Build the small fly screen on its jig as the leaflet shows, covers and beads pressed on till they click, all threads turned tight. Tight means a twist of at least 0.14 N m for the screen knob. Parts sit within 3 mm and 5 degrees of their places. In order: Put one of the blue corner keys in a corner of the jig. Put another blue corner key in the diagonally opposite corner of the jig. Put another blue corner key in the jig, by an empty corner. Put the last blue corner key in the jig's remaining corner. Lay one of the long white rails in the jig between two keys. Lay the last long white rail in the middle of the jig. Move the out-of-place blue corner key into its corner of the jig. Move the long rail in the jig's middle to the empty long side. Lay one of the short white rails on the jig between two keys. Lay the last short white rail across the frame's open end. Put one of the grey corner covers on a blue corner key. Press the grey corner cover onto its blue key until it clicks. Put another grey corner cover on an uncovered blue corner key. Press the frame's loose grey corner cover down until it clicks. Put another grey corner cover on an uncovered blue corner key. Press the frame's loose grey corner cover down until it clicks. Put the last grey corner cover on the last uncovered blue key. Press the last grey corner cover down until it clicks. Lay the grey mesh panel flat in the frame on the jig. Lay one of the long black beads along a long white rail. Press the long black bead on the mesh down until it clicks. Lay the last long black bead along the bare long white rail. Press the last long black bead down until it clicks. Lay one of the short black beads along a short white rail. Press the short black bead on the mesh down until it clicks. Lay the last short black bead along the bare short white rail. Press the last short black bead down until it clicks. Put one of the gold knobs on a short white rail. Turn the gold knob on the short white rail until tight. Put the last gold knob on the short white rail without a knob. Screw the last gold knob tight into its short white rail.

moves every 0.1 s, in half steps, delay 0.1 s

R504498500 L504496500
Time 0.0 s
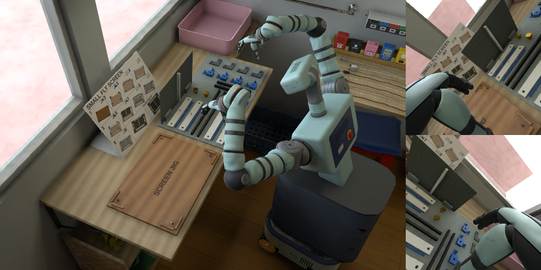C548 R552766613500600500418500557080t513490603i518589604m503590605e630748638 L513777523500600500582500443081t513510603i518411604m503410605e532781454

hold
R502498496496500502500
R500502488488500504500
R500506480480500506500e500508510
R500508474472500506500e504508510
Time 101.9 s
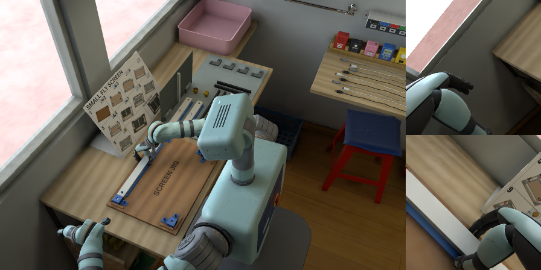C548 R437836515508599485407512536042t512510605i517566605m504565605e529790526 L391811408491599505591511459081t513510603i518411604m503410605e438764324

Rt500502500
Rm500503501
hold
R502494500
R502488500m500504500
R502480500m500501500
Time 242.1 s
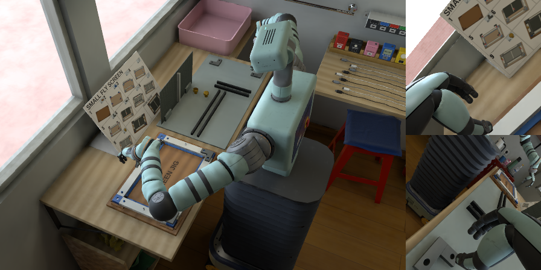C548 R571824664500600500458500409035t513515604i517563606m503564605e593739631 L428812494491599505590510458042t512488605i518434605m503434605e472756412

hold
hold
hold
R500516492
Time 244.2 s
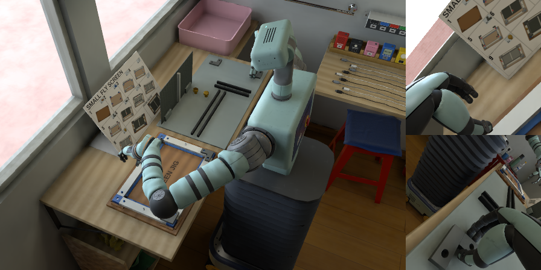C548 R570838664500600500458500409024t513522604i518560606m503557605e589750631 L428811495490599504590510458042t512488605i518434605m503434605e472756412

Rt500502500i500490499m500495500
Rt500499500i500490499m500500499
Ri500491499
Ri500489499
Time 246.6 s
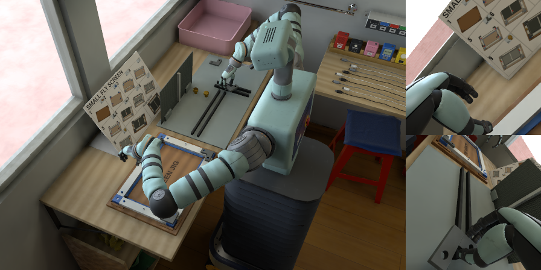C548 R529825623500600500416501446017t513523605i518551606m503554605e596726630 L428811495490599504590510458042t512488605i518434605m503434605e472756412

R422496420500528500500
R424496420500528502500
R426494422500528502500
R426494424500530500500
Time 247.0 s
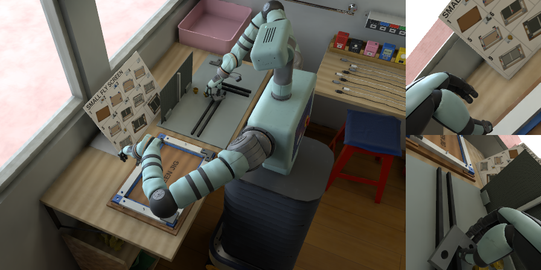C548 R512825606500600500406500465017t513523605i518551606m503553605e577722630 L428811495490599504590510458042t512488605i518434605m503434605e472756412

R426496424500530500500
R426496424502528502500e404512464
R426496424502528502500e424524468
R426496424500528502500e424526462
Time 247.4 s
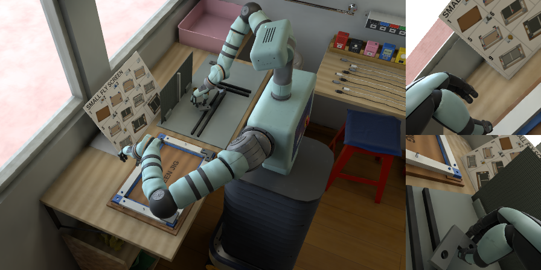C548 R495824589501600500401501487017t513523605i518551606m503553605e553720622 L428811495490599504590510458042t512488605i518434605m503434605e472756412

R426498422500528502500e414522446
R424498422500528502500e412514432
R424494424500528502500e416508420
R426494424500528502500
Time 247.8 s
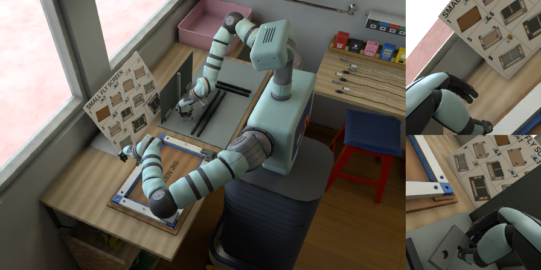C548 R478824573500600500400500509017t513523605i518551606m503553605e534724610 L428811495490599504590510458042t512488605i518434605m503434605e472757412

R426496422500530502500
R426496424500530502500e438516404
R430496428500528502500e450514406
R434496432500524502500e460524412
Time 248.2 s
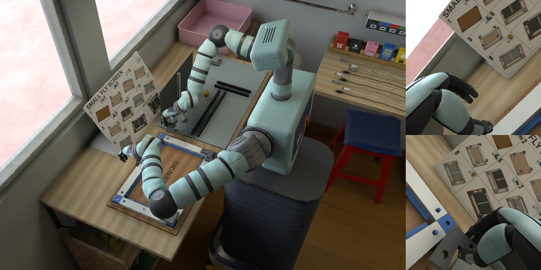C548 R461824556500600500405500531017t513523605i518551606m503553605e519727590 L428811495490599504590510458042t512488605i518434605m503434605e472756412

R444496444498520502500e472526428
R458496456498516502500
R478496478500510500500
R496496494
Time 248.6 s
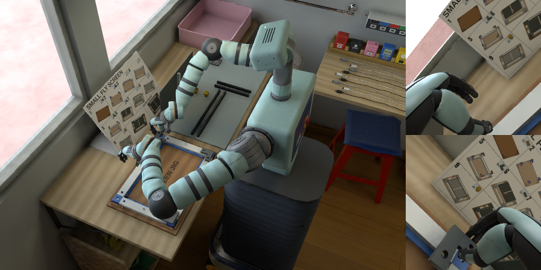C548 R449824544500600500410500544017t513523605i518551606m503553605e512731574 L428811495491599504590510458042t512488605i518434605m503434605e472756412

R502496502500500502500
hold
hold
hold
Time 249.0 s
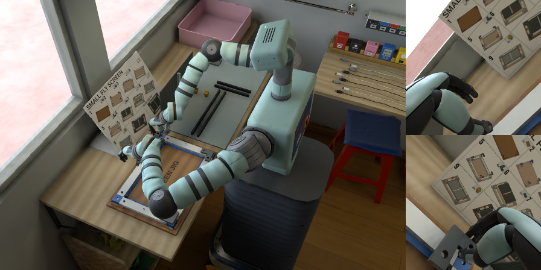C548 R449824544500600500410500544017t513523605i518551606m503553605e512732573 L428811495490599504590510458042t512488605i518434605m503434605e472756412

hold
R504496502
R504496506
hold
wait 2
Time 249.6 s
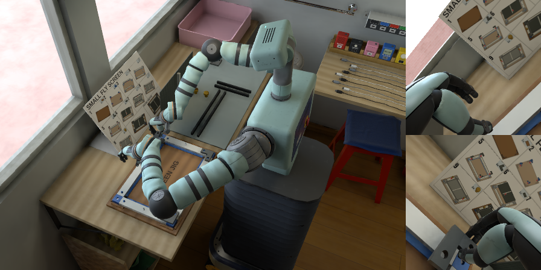C548 R449824544500600500410500544017t513523605i518551606m503553605e512732573 L428811495490599504590510458042t512488605i518434605m503434605e472756412

Rt504518494i498486495m501496498 B500502500
B500509500
B500520500
B500531500
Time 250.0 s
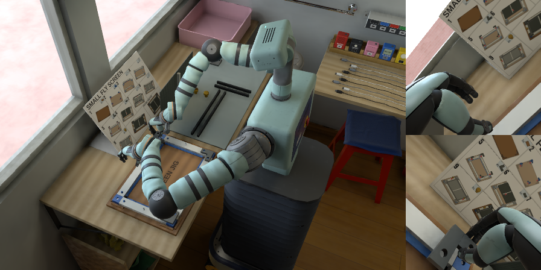C548 R449824544500600500410500544017t514523605i517552606m504553604e511732572 L428811494490599504590510458042t512488605i518434605m503434605e471756410

B499542500
Rt501517495 B499550501
B499557501
B500561500
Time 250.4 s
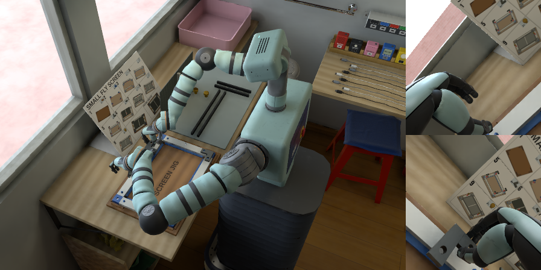C548 R441824527500600500410500544016t515523604i517552606m504553604e504732556 L420811478490599504590510458042t512488605i518434605m503434605e464756394

B500564500
B499564501
B499563501
B499560500
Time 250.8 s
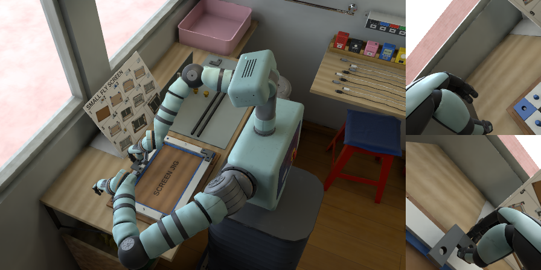C548 R429824502500600500410500544017t515523604i517552606m504553604e492732531 L408811452491599504590510458042t512488605i518434605m503434605e453756369

B499554500
Rt500517495m500498499 B499546501
B500537501
B500527500
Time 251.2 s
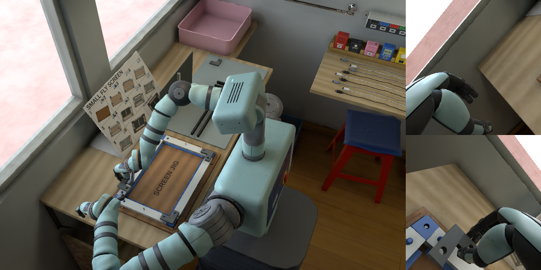C548 R420824479500600500410500544017t514523604i517552606m504553604e482731509 L399811429491599505590510458042t512488605i518434605m503434605e443756347

B500516500
hold
R506496504
hold
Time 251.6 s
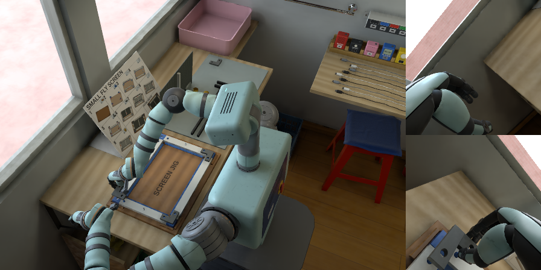C548 R416824472500600500410500544017t513523604i517552606m504553604e479731502 L395811422491599504590510458042t512488605i518434605m503434605e440757340

hold
hold
hold
hold
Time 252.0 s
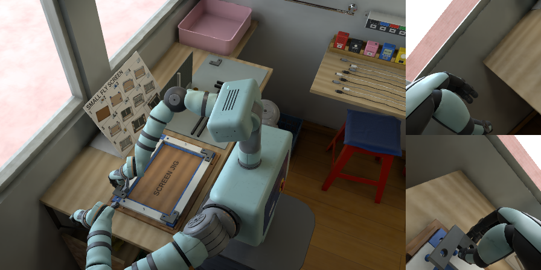C548 R417824473500600500410500544017t513523604i517552606m504553604e479732501 L396811423490599504590510458042t512488605i518434605m503434605e440756340

hold
hold
hold
R504506500502504500500
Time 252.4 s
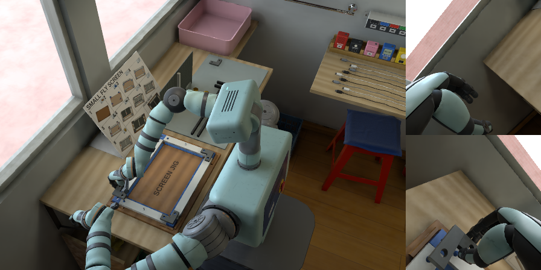C548 R417824472500600500410500544017t513523604i517552606m504553604e479732502 L396811423490599504590510458042t512488605i518434605m503434605e440756340

R504516498502508500500e498528496
R504520498502508500500e498536498
R504516500e500532502
R504508500
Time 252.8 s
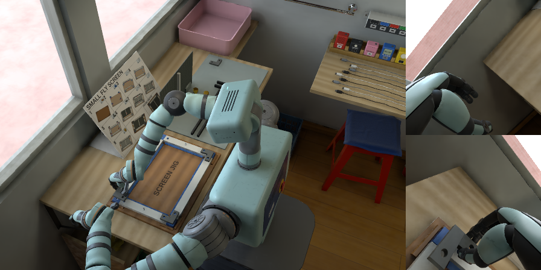C548 R417828472500600501412500548017t513523604i517552606m504553604e479736501 L396811423490599504590510458042t512488605i518434605m503434605e440756340

hold
hold
R502496502
hold
R502498502500498502500
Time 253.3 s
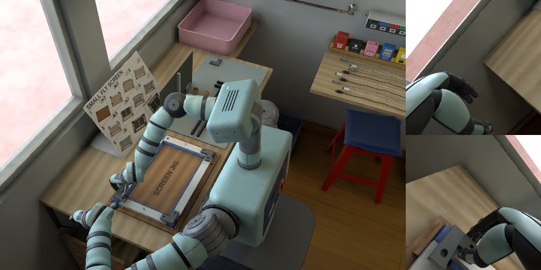C548 R417829472500600502412499548017t513523604i517552606m504553604e479738501 L396811423490599504590510458042t512488605i518434605m503434605e440756340

R502500500498494502500
R502500500498494502500
R502500500498494502500
R504504500498496502500
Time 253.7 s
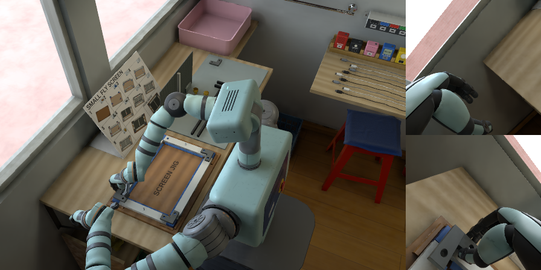C548 R417829472499600501411499545017t513523604i517552606m504553604e479738502 L396811423490599504590510458042t512488605i518434605m503434605e440756340

R504506500
R502506500
R502506500e502518504
hold
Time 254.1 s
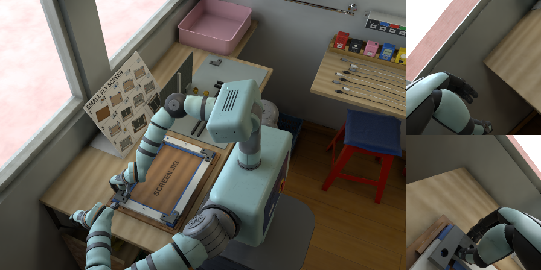C548 R417831472498600500410498544017t513523604i517552606m504553604e479740503 L396811423490599504590510458042t512488605i518434605m503434605e440756340

R502500502
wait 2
Rt500513497i500489497
Rt500504499i500496499m500499500
Rt500499500i500501500m500501500
Rt500499500i500501500m500502500
Rt500498500i500502500m500502500
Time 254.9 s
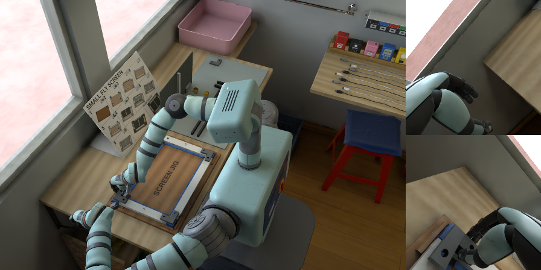C548 R417832472498600500410498544019t512521605i517553607m504554604e479741503 L396811423490599504590510458042t512488605i518434605m503434605e440756340

Rt500498500i500502500m500503500
Rt500495500i500506499m500506500
Rt500495500i500509499m500506501
Rt500498500i501507499m500504501
